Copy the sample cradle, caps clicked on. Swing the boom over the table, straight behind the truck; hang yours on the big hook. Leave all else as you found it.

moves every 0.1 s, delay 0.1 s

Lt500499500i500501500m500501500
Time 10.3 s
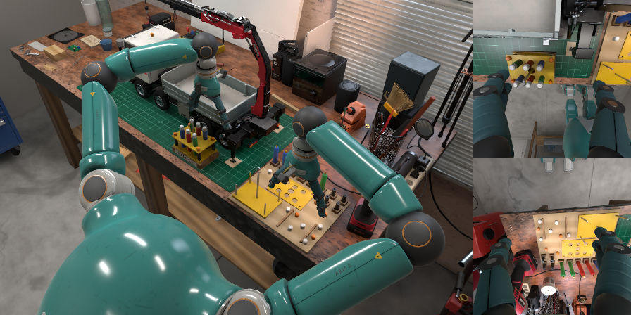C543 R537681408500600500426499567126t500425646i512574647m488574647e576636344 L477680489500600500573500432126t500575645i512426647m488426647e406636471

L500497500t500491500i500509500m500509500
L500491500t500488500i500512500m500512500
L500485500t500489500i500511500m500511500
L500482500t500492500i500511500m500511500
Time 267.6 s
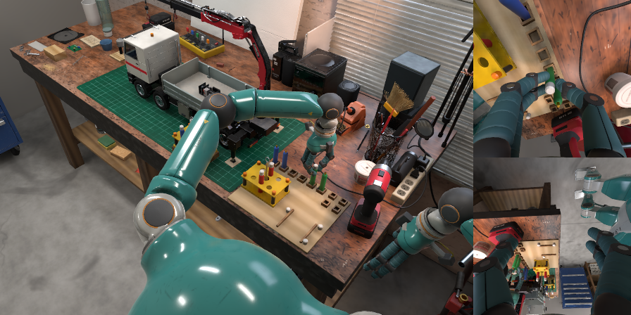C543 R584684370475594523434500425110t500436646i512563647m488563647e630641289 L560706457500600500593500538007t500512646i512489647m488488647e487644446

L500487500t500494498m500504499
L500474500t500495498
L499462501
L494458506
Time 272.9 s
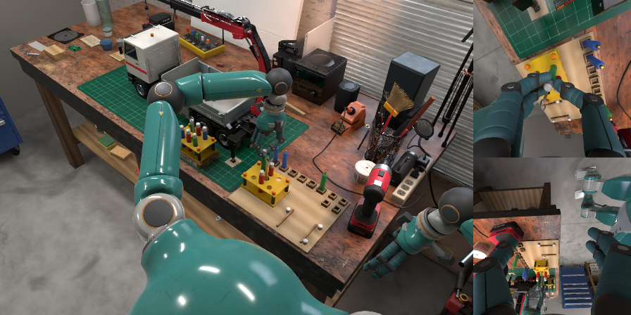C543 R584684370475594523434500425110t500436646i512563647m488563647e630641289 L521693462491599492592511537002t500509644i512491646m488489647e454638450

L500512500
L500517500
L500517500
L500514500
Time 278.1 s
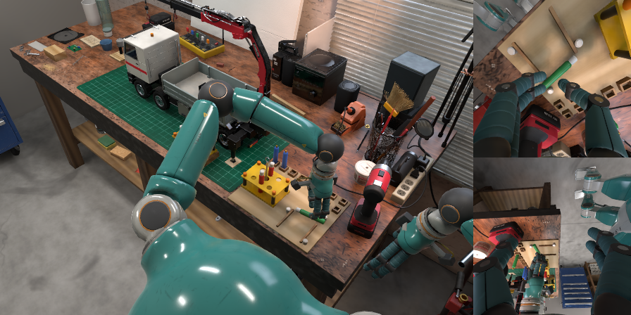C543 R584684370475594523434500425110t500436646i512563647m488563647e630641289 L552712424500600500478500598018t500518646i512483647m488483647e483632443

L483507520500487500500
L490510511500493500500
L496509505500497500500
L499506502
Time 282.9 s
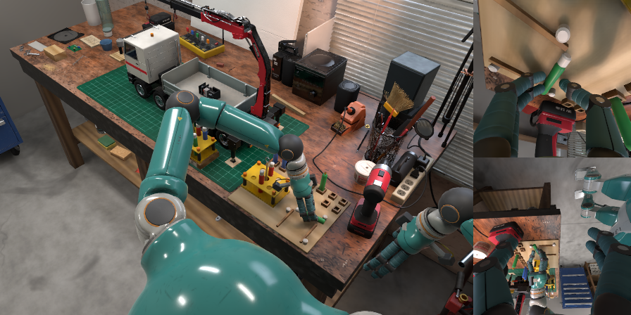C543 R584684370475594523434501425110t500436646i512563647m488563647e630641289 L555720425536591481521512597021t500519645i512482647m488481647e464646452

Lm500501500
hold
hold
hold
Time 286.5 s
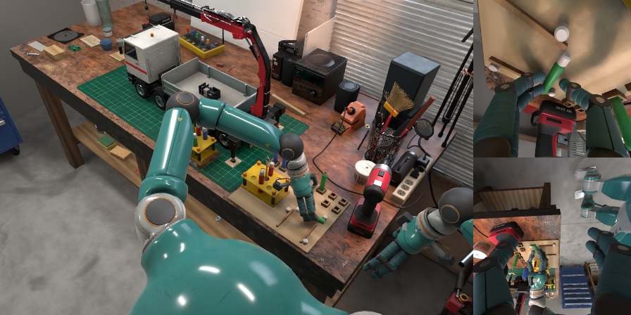C543 R584684370475594523434500425110t500436646i512563647m488563647e630641289 L555720425535591479522513597017t500518646i512484647m488483647e464647452

Lt500495500i500506500
Lt500501500i500506500
L501501500t500499499i500503499m500503499
Lt500495498i500505498m500505499
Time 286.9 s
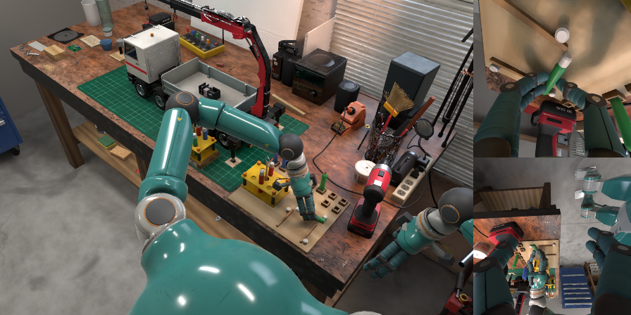C543 R584684370475594523434501425110t500436646i512563647m488563647e630641289 L554720425535591479522514597013t500515646i512488648m488484647e464647452

Lt500492497i500505497m500507498
Lm500505498
L500499500t500495498m500504499
L500497500
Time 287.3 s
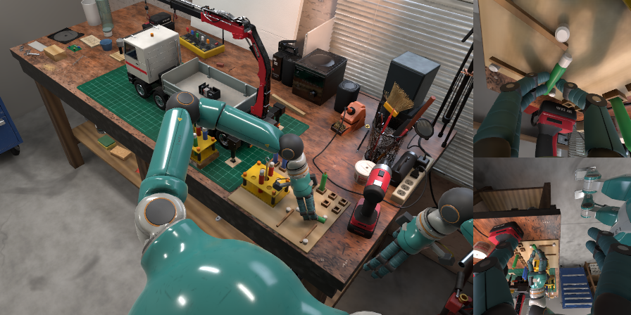C543 R584684370475594523434500425110t500436646i512563647m488563647e630641289 L555720425535591479522514597010t500514645i512488647m488486646e464647452

L500494500
L500492500t500499500i500503499m500501500
L500491500
L500491500t500500501
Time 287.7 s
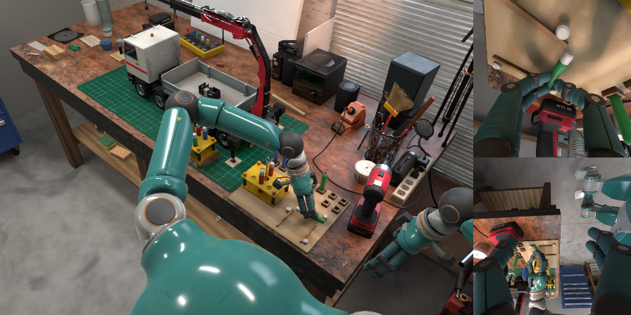C543 R584684370475594523434500425110t500436646i512563647m488563647e630641289 L554717425535591479522513597003t500511644i512492645m488489646e463646452

L500492500t500499500i500501500
L500494500t500497501i500503501m500503501
hold
Lt500497501i500503501m500504501
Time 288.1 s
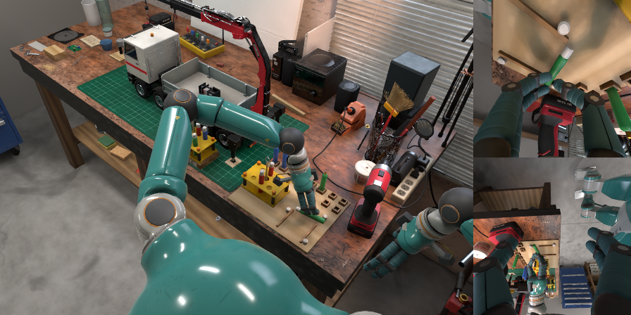C543 R584684370475594523434500425110t500436646i512563647m488563647e630641289 L554714425535591479522513597001t500510645i512493646m488490646e463645452

L500500500t500501500i500497500m500499500
L500495500501501501500t500511500i500487500m500490500
L499488500502503503500t500513500i500486500m500488500
L498487501506509508500
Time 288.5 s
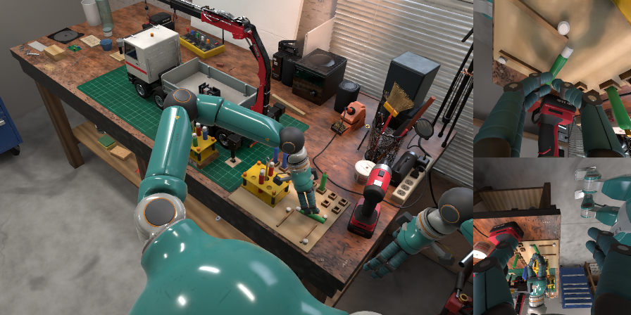C543 R584684370475594523434500425110t500436646i512563647m488563647e630641289 L554713425534592480523513597009t500514645i512488646m488487647e463643451

L495491503511517514500
L495498503514521517500
L495504503516522517500
L496509502514517513500
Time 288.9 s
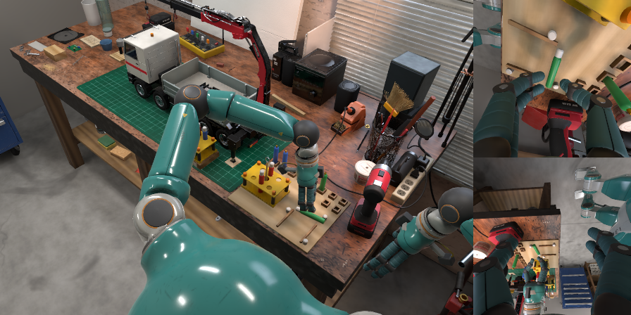C543 R584684370475594523434500425110t500436646i512563647m488563647e630641289 L552711426511599490544504589024t500521645i512480647m488480647e476639448

L498511501508510507500
L499511501504504503500
L499508501
L500504500
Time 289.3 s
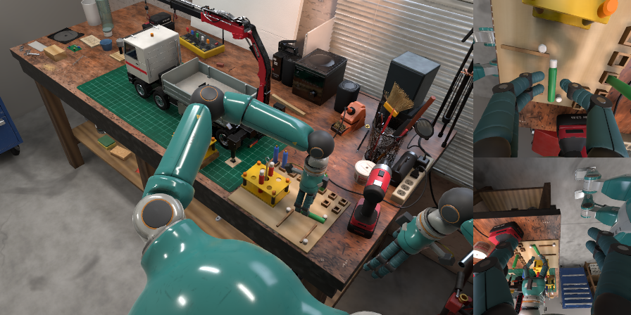C543 R584684370475594523434500425110t500436646i512563647m488563647e630641289 L551715427500600500556500583024t500521645i512480647m488480647e481639447

L500502500
hold
hold
L501504499
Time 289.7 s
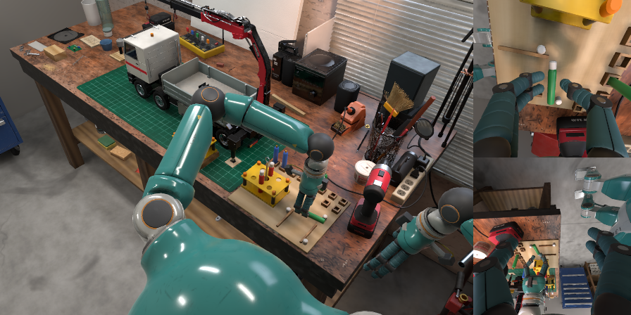C543 R584684370475594523434500425110t500436646i512563647m488563647e630641289 L551716427500600500556500583024t500521645i512480647m488480647e481639447

L502508499
L502507499
L501504500
hold
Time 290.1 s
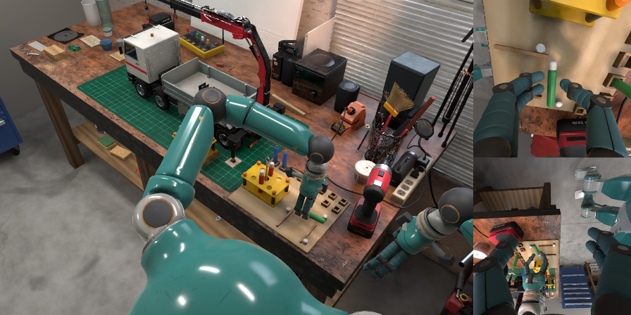C543 R584684370475594523434500425110t500436646i512563647m488563647e630641289 L551718427500600500556500583024t500521645i512480647m488480647e482641447

L500501500
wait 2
L500501500
L500504500
L500506500
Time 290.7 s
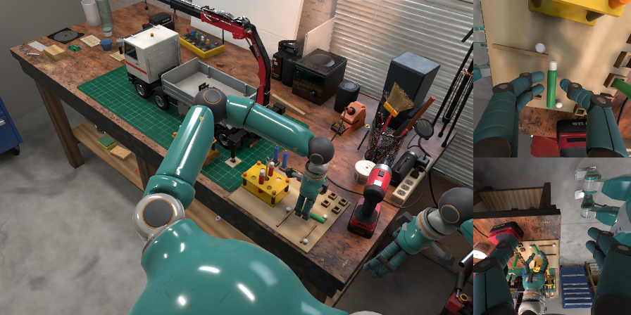C543 R584684370475594523434500425110t500436646i512563647m488563647e630641289 L551719427500600500556500583024t500521645i512480647m488480647e482641447

L500506500
L500506500
L500506500e502499499
L500500500e500500500
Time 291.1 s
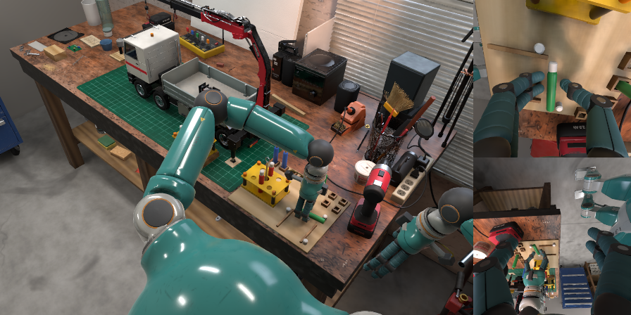C543 R584684370475594523434501425110t500436646i512563647m488563647e630641289 L551721427500600500556500583024t500521645i512480647m488480647e483642447

hold
hold
hold
hold
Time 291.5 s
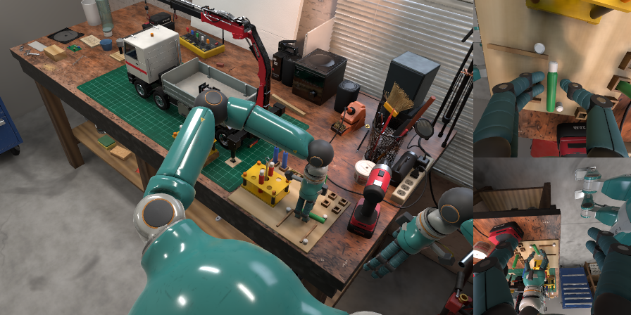C543 R584684370475594523434501425110t500436646i512563647m488563647e630642289 L551721427500600500556500583024t500521645i512480647m488480647e483642447

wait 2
L500501501t500496500i500504500m500505500
Lt500495500i500505500m500506500
Lt500495500i500505500
L500501500t500495500i500505500m500506500
Lt500495500i500505500m500506500
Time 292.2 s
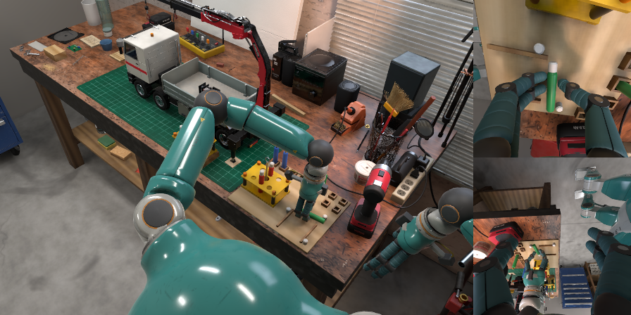C543 R584684370475594523434501425110t500436646i512563647m488563647e630642289 L551721427500600500556500583015t500516645i512485647m488484647e483642447

Lt500499500i500505500m500506500
Lt500498499i500502499m500502499
Lt500494497i500504498m500504498
Lt500492497m500504498
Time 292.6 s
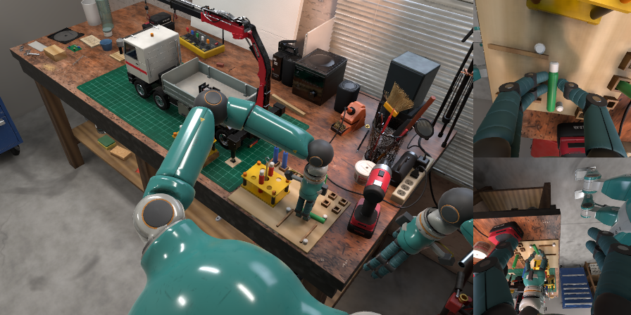C543 R584684370475594523434501425110t500436646i512563647m488563647e630642289 L551721427500600500556500583013t500516646i512487647m488486647e483642447

L500499500t500492497i500505498m500506498
L500495500
L500489500500500501500i500506498
L500484500501501502500
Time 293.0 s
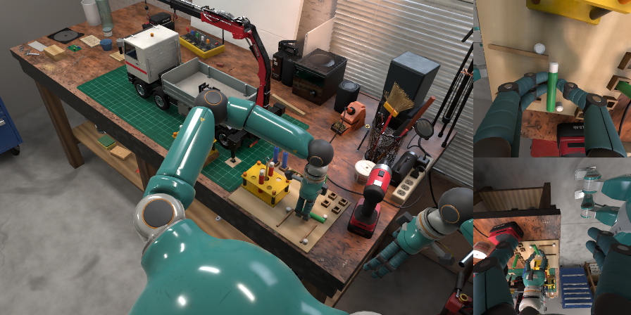C543 R584684370475594523434500425110t500436646i512563647m488563647e630642289 L551720427500600500556500583011t500514645i512486647m488486647e482641447

L501485500504505506500
L502487499508509510500
L502490499510511512500
L502491500511511512500
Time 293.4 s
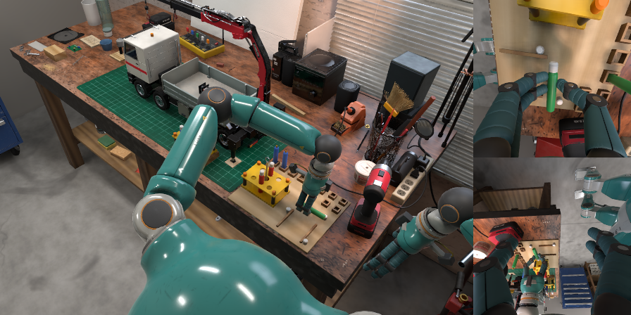C543 R584684370475594523434500425110t500436646i512563647m488563647e630642289 L552714427490599508563500578011t500514645i512486647m488486647e490637443

L502492500511511512500
L502492500512511511500
L503493501512510511500
L503494501512510510500
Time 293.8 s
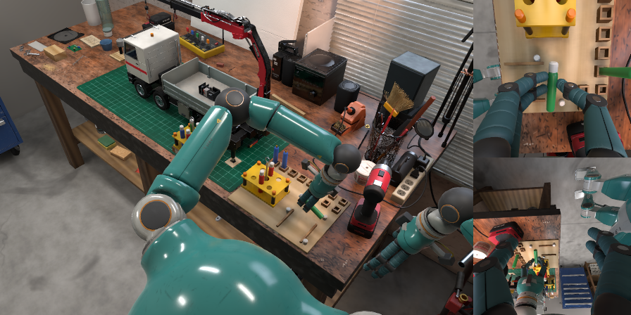C543 R584684370475594523434500425110t500436646i512563647m488563647e630642289 L552710427476593527575500566011t500514645i512486647m488486647e500634436

L503494501513511509500
L503495501513511509500
L503496501514511509500
L503497502514511508500
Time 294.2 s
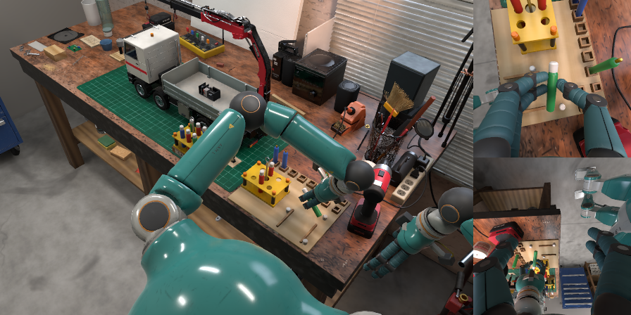C543 R584684370475594523434500425110t500436646i512563647m488563647e630642289 L553708428469582548584500554011t500514645i512486647m488486647e509632428

L503497502514511507500e516493480
L502498502514510507500e516489476
L502498502515510506500e516488473
L502499502515511506500
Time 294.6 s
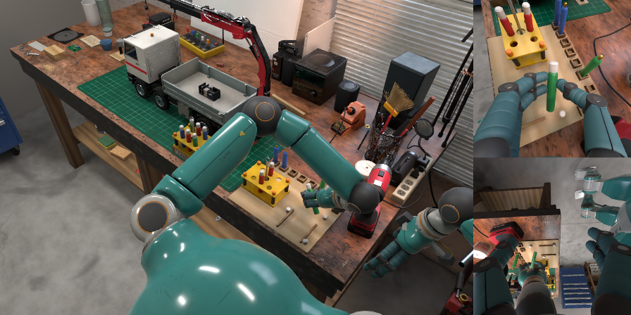C543 R584684370475594523434500425110t500436646i512563647m488563647e630641289 L554706430470567569592500540011t500514645i512486647m488486647e516629418

L502500502515511505500
L502500502515511505500
L502501502516511504500
L502502502516511503500
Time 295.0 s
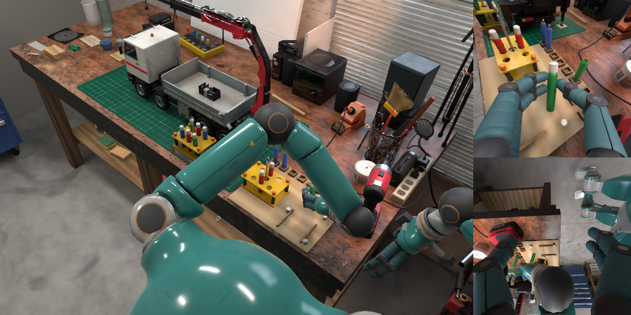C543 R584684370475594523434500425110t500436646i512563647m488563647e630641289 L555706431479547586597500524011t500514645i512486647m488486647e521629411

L501502502516511502500
L500502501515511502500
L500503501515511502500
L500504501516510501500
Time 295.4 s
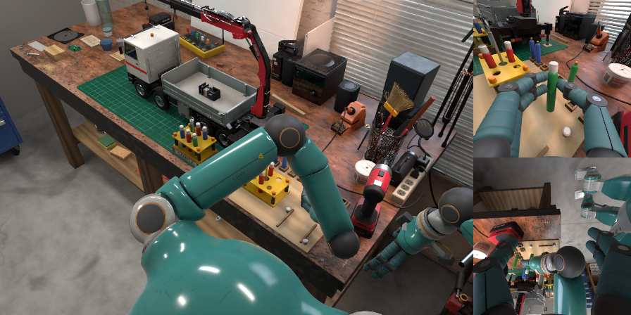C543 R584684370475594523434500425110t500436646i512563647m488563647e630641289 L556706432493525596600500507011t500514645i512486647m488486647e526632404

L500505500515510500500
L500504500513509500500
L499502500507505500500
hold
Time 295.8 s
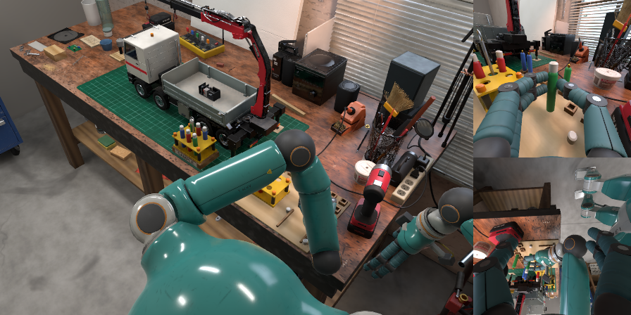C543 R584684370475594523434500425110t500436646i512563647m488563647e630641289 L556708432506505600600500494011t500514645i512486647m488486647e531638399

L500500500
L500500500500500500500
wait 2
L500502500
L500504500
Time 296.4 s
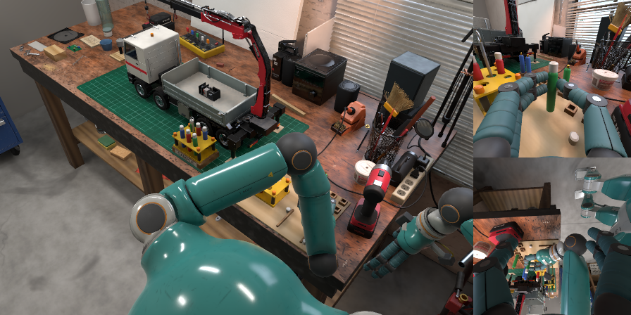C543 R584684370475594523434500425110t500436646i512563647m488563647e630641289 L556708432507505600600500493011t500514645i512486647m488486647e531638399

L500505500
L500505500
L500505500e503505495
L500505500e503502493
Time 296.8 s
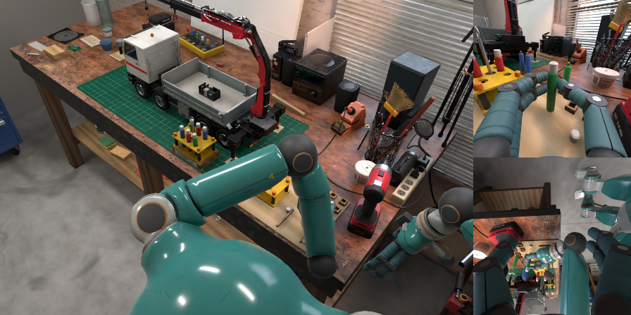C543 R584684370475594523434500425110t500436646i512563647m488563647e630641289 L556710432507505600600500493011t500514645i512486647m488486647e531640398

L501505500e504502489
L500505500e504502489
L500506500e503503493
L500500500e499500503
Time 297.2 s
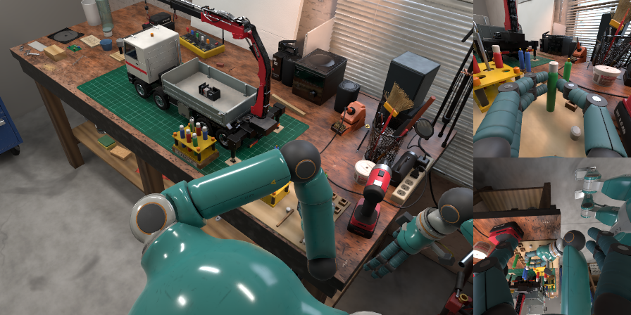C543 R584684370475594523434501425110t500436646i512563647m488563647e630641289 L556712432507504600600500493011t500514645i512486647m488486647e533640394

Le499500503
hold
hold
hold
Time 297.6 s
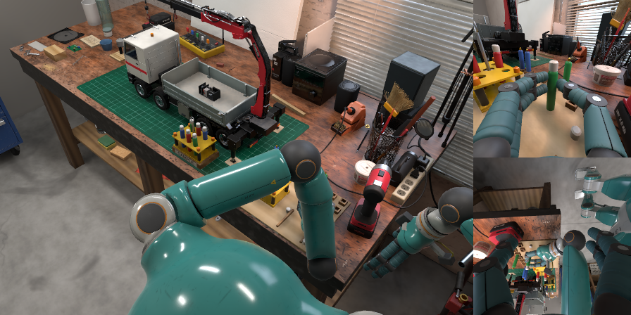C543 R584684370475594523434500425110t500436646i512563647m488563647e630641289 L556712432507505600600500493011t500514645i512487647m488486647e533640395

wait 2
Lt500495498i500505498m500504498
Lt500498500i500502500m500502500
Lt500501500i500499500m500499500
Lt500502500i500498500m500498500
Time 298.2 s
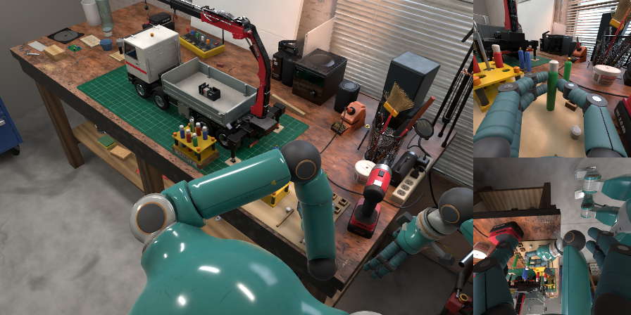C543 R584684370475594523434500425110t500436646i512563647m488563647e630641289 L556712432507505600600500493012t500515646i512486647m488486647e533640395

Lt500503500i500496500m500496500
Lt500504500i500495500m500495500
Lt500509500i500490500m500490500
hold
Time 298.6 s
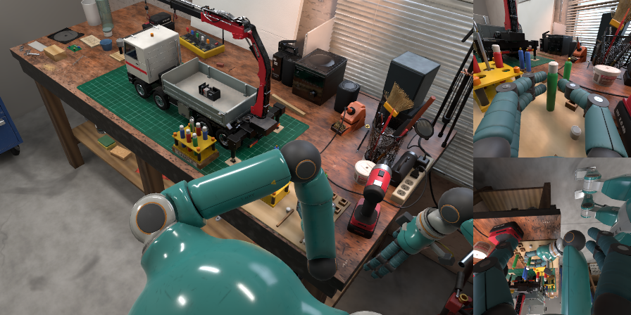C543 R584684370475594523434500425110t500436646i512563647m488563647e630641289 L556712432507505600600500493020t500519646i512482647m488482647e533640395

Lm500495500
hold
hold
hold
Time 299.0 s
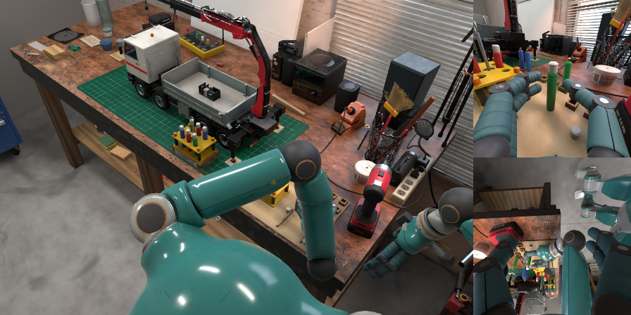C543 R584684370475594523434500425110t500436646i512563647m488563647e630641289 L556712432507505600600500493033t500526646i512475647m488475647e533640395

L500500499
L499498495498499500500
L499495490496498500500
L499493489490497500500
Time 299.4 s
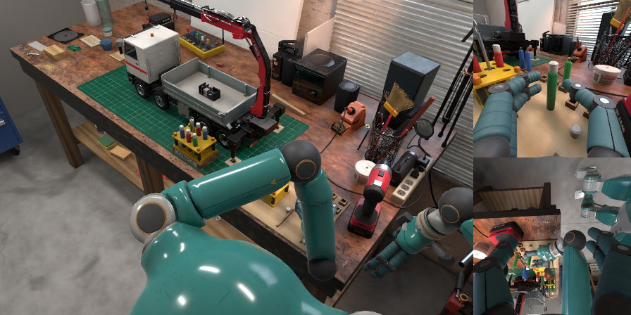C543 R584684370475594523434500425110t500436646i512563647m488563647e630641289 L556711430506507600600500494034t500526646i512475647m488475647e532638395

L499493491485496501500
L500492493482495501500
L500491494482494500500
L500490496482494500500
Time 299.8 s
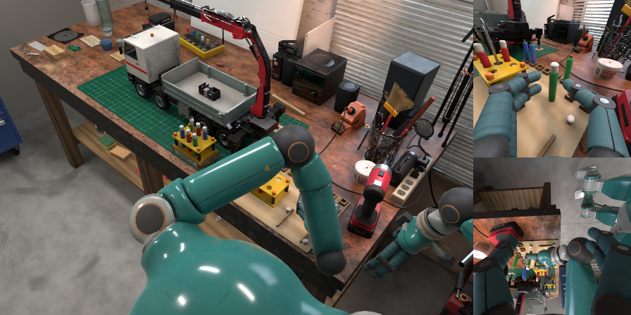C543 R584684370475594523434500425110t500436646i512563647m488563647e630641289 L556708426500528596600500500034t500526646i512475647m488475647e526629402

L500489498482495500500
L500489499482495499500
L500489500482494498500
L501488501482495498500
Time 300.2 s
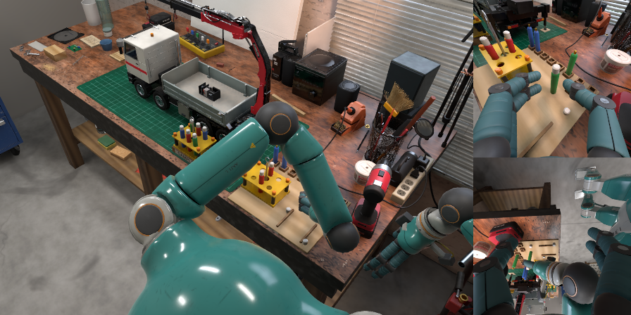C543 R584684370475594523434500425110t500436646i512563647m488563647e630641289 L556704425493552585600500508034t500526646i512475647m488475647e516621411

L501488501482495498500
L500489501482495498500
L500489501482494497500
L500489501482494497500
